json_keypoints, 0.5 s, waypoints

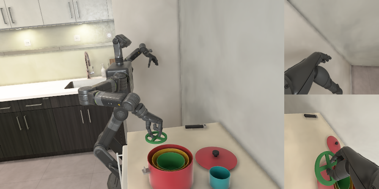R 237 -669 161, 4 -16 -99, 97 24 0, 9, tips 15 30 124, 15 64 126, 7 45 63, -10 43 56, -22 42 51. L 244 549 272, 1 0 -100, -76 -65 0, 96, tips 15 12 123, 21 -106 124, 4 -106 125, -13 -107 122, -28 -104 102. Base. Camera 250 -1626 721, -6 94 -33, 100 4 -9
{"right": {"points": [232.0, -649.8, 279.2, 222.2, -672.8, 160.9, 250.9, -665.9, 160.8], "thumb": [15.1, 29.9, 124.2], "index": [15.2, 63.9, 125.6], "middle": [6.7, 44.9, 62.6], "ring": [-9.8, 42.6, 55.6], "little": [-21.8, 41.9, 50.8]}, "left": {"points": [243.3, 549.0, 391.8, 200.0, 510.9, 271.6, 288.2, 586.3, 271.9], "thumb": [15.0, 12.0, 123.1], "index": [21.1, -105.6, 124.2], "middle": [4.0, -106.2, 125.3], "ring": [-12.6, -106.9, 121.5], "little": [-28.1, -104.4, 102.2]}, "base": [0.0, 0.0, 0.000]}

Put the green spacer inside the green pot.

{"right": {"points": [296.9, -768.8, 279.0, 280.1, -785.4, 161.0, 298.9, -792.2, 160.9], "thumb": [17.1, 49.1, 118.1], "index": [18.1, 44.4, 118.4], "ring": [-9.9, 42.8, 55.3], "little": [-21.3, 41.4, 51.3]}, "left": {"points": [243.9, 548.1, 392.0, 200.5, 509.9, 271.9, 288.6, 585.4, 272.1]}}
